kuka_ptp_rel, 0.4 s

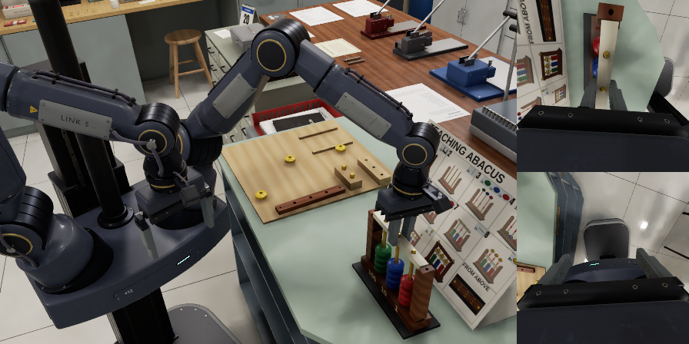R joints -56 22 -10 107 -11 67 52, 308 16 1040, 0 0 -100, 0 -100 0, 110. L joints 6 38 -24 76 0 63 -46, 510 402 916, -3 -8 -100, -35 -93 9, 19. Torso joints 505. Base. Camera 927 -244 1613, -67 48 -57, 63 77 -9

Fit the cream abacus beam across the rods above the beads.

L: PTP_REL {A1 0.24, A2 0.30, A3 0.07, A4 -0.05, A5 0.07, A6 -0.27, A7 -0.13}
L: GRIP(0.0)
